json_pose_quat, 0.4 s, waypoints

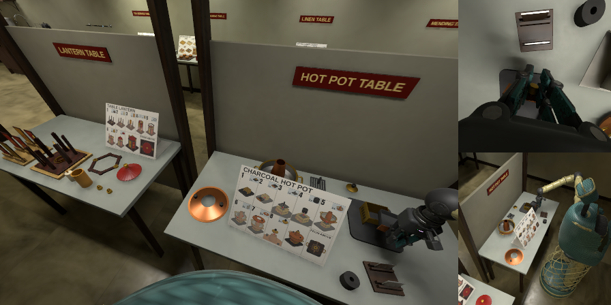R 562 -478 147, 0 1 -100, 21 98 1, 16. Base. Camera 129 22 812, 71 22 -67, 29 -96 0
{"arm": {"position": [0.562, -0.478, 0.147], "rotation": [0.001, -0.103, -0.995, -0.003], "gripper": 0.016}, "base": [0.000, 0.000, 0.000]}

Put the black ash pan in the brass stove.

{"arm": {"position": [0.546, -0.493, 0.051], "rotation": [0.004, -0.015, -1.000, -0.001], "gripper": 0.000}}
